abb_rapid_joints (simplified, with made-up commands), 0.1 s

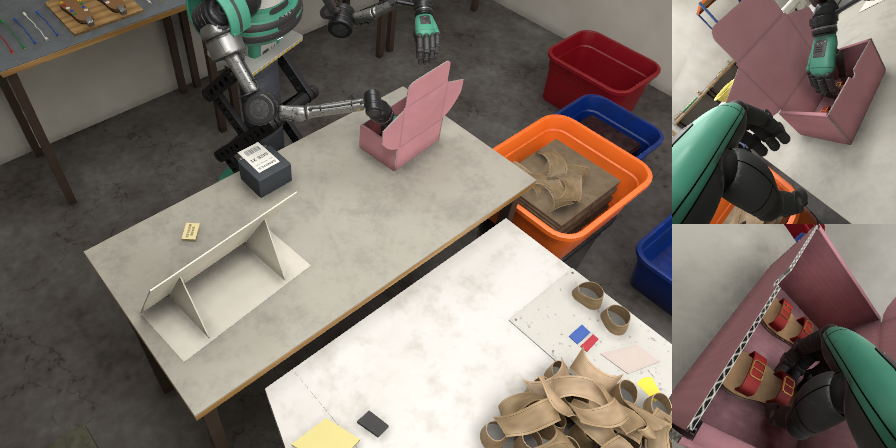R joints 44 13 -43 77 50 -70 -48, 541 1 25, 16 -11 -98, 19 98 -8, 27, tips 14 25 124, 21 68 125, 4 66 125, -12 63 121, -27 64 109. L joints 11 21 24 113 70 -92 -48, 451 285 162, 22 -26 -94, -60 73 -34, 52, tips 15 -13 124, 21 -80 126, 4 -80 125, -12 -81 121, -27 -82 109. Torso joints 286. Base. Camera 1252 -1293 1341, -38 53 -76, 81 59 1
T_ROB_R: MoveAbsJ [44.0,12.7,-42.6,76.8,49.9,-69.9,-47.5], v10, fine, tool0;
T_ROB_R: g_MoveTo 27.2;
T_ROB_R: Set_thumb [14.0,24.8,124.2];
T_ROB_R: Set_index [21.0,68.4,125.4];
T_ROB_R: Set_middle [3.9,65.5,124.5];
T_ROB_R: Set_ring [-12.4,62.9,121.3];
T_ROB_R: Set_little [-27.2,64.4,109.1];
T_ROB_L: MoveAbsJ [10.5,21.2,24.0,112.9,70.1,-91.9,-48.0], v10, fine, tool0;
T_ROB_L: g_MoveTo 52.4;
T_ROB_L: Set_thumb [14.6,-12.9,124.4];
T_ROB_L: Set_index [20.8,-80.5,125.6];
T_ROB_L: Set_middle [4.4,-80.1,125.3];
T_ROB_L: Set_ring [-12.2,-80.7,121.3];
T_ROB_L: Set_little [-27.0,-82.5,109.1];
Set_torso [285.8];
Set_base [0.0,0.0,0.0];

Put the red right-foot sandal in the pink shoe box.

T_ROB_R: MoveAbsJ [44.0,12.6,-42.8,76.3,49.7,-69.9,-47.6], v30, fine, tool0;
T_ROB_R: g_MoveTo 28.4;
T_ROB_R: Set_thumb [14.1,23.1,124.2];
T_ROB_R: Set_index [21.1,69.9,125.4];
T_ROB_R: Set_middle [3.9,66.6,124.5];
T_ROB_R: Set_ring [-12.4,64.4,121.3];
T_ROB_R: Set_little [-27.2,65.9,109.1];
T_ROB_L: MoveAbsJ [10.7,21.3,24.0,112.8,70.1,-91.9,-48.0], v10, fine, tool0;
T_ROB_L: g_MoveTo 52.5;
T_ROB_L: Set_thumb [14.7,-12.9,124.4];
T_ROB_L: Set_index [20.9,-80.3,125.6];
T_ROB_L: Set_middle [4.5,-79.9,125.1];
T_ROB_L: Set_ring [-12.2,-80.4,121.3];
T_ROB_L: Set_little [-27.1,-82.8,109.0];
Set_base [-0.1,-0.2,0.0];
